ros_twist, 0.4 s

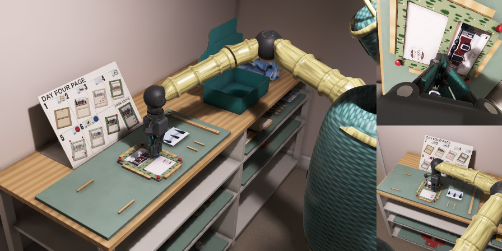R 802 -26 53, 0 0 -100, 100 0 0, 0. Camera -68 1143 1044, 45 -73 -52, -84 -54 3

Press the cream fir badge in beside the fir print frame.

twist: {linear: {x: 0.013, y: -0.033, z: 0.063}, angular: {x: 0.00, y: 0.00, z: 0.00}}
gripper: {position: 0.037}
